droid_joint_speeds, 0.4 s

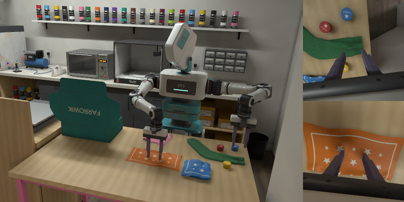R joints 81 5 -78 50 -104 93 44, 590 -59 19, 0 0 -100, -1 -100 0, 57. L joints 110 67 -106 97 -83 91 -151, 456 393 104, 1 1 -100, -1 100 1, 50. Torso joints 327. Base. Camera 1767 224 747, -92 -24 -32, -27 96 4

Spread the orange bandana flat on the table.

[-0.03, -0.02, -0.01, -0.04, -0.01, -0.04, -0.02, 0.55, 0.00, -0.01, 0.00, -0.01, 0.00, 0.00, 0.00, 0.61, 0.000, 0.000, 0.000, 0.000]
